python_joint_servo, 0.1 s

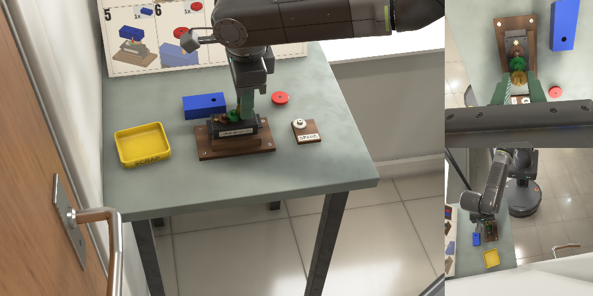R joints 7 52 54 0 75 -23, 687 -148 88, 0 0 -100, 27 -96 0, 25. Torso joints 371. Camera 633 517 739, 9 -65 -75, -99 -12 -2
arm.servo_j([0.130, 0.900, 0.941, 0.000, 1.303, -0.405])
arm.gripper.move(0.025)
torso.move(0.371)

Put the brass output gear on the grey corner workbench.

arm.servo_j([0.159, 0.890, 0.927, 0.001, 1.327, -0.434])
arm.gripper.move(0.014)
